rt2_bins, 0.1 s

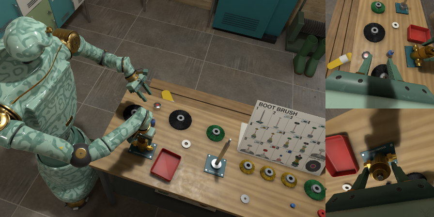R 524 41 871, 0 2 -100, -100 8 0, 64. L 464 261 931, 63 -10 -77, -16 -99 0, 42. Base. Camera 741 -520 1994, -13 56 -82, 95 31 6

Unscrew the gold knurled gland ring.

0 128 128 128 127 128 88 106 128 128 128 128 128 128 157 128 128 128
